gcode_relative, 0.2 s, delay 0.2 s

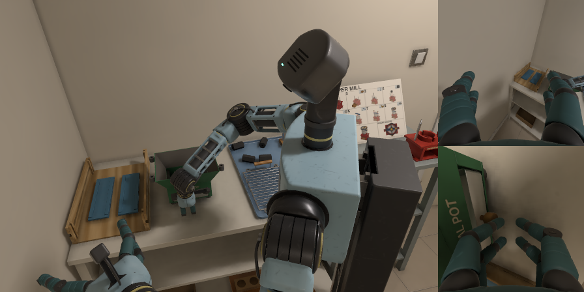R 508 -179 35, 19 -35 -91, -45 80 -40, 17, tips 19 -18 131, 19 15 131, -19 15 131, -19 -15 131. L 368 394 490, 88 -43 -21, -43 -90 7, 112, tips 19 66 131, 19 -66 131, -19 -66 131, -19 66 131. Base. Camera 52 622 897, 30 -79 -54, -95 -32 -6

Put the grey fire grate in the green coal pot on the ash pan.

T1 G91 G1 X-1.0 Y2.0 Z40.1 A0.0 B0.0 C0.0 S15.5
T2 G91 G1 X-0.3 Y0.3 Z0.0
